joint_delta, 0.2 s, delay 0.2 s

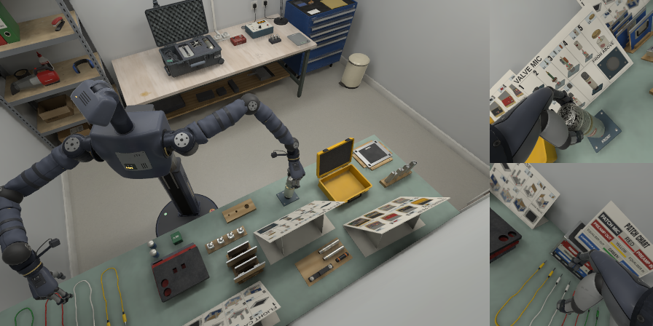R joints 69 58 -66 101 75 -61 9, 580 -240 1124, 0 0 -100, 84 54 0, 71, tips 15 4 125, 23 89 126, 7 90 126, -10 40 66, -21 39 59. L joints 63 122 -124 76 11 35 76, 91 731 987, 0 -1 -100, -97 -25 0, 47, tips 15 -15 124, 24 -78 126, 6 -78 125, -10 -43 56, -22 -42 51. Torso joints 840. Base. Camera 757 472 2153, -57 1 -82, 5 100 -3

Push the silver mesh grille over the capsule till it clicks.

R503494498501494495507501t500500500m500500500r500500500l500500500 L543477453467512505486485t503462488i497520496m501519495r500500500l500501501 B500500500
